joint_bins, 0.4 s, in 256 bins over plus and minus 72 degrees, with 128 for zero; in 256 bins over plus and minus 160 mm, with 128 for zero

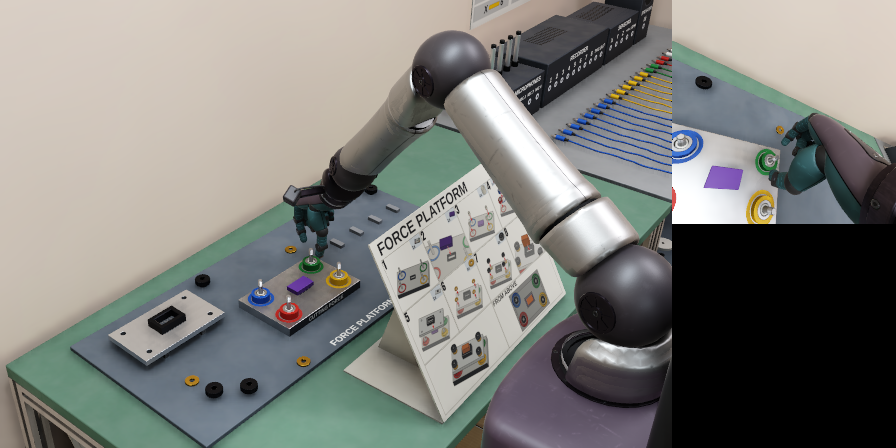R joints 14 61 -6 76 26 7 -20, 693 -194 79, 0 0 -100, 94 -34 0, 27, tips 15 18 124, 15 76 126, 6 43 74, -10 39 65, -22 39 59. Torso joints 775. Base. Camera -164 821 951, 52 -67 -53, -78 -62 1

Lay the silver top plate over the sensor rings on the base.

127 126 127 129 128 130 129 70 128 128 128 128 128 128 128 128 128 128 129 128 128 128 128 128 128 128 128
